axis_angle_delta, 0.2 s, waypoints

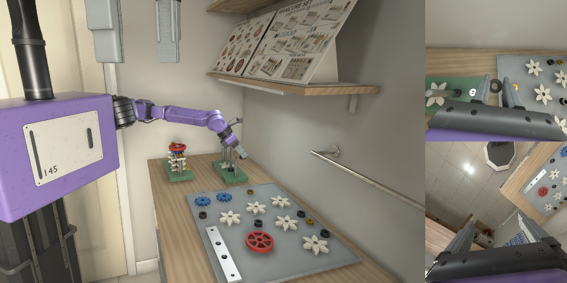R 508 -166 581, 0 0 -100, 0 100 0, 94. L 408 644 166, 57 31 -76, 48 -87 0, 28. Base. Camera 702 -416 572, -37 88 -30, 92 39 1

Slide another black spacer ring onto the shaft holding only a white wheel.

right position: 0.0 0.0 0.0
left position: -3.2 3.5 5.6; rotation: -0.22 0.89 0.39 0.1; gripper: 0.0
base: 0.0 0.0 0.0
